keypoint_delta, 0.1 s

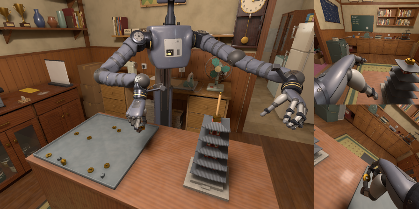R -74 400 588, 8 100 -3, -32 0 -95, 11, tips 18 29 107, 18 64 108, 6 44 63, -10 42 56, -21 40 51. L 419 286 490, -67 71 -21, -1 28 96, 96, tips 15 12 123, 21 -106 124, 4 -106 125, -13 -107 122, -28 -104 102. Base. Camera 580, -1 42 91, 100 1 0

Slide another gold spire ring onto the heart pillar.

R535453485497500492505500512t500503499i500495498m500500499r499501500l500500500 L500500500 B500500500
